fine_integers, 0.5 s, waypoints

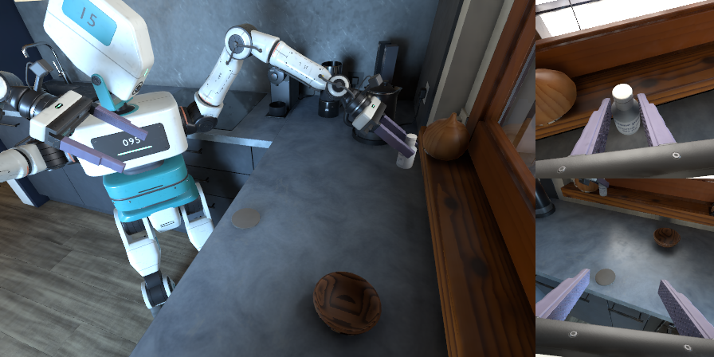R 378 12 314, 35 73 -59, 86 -50 -10, 109. L 565 689 203, 68 49 -55, 58 -81 0, 41. Camera 1010 74 613, -74 31 -59, 43 90 -6
37760,1235,31402,-21180,-11518,-9914,10900,56505,68916,20252,-24178,-7759,-12947,4115

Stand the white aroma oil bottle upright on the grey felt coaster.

41925,8616,26718,-19916,-12028,-10545,9703,56141,58893,18897,-25895,-4751,-13755,3117
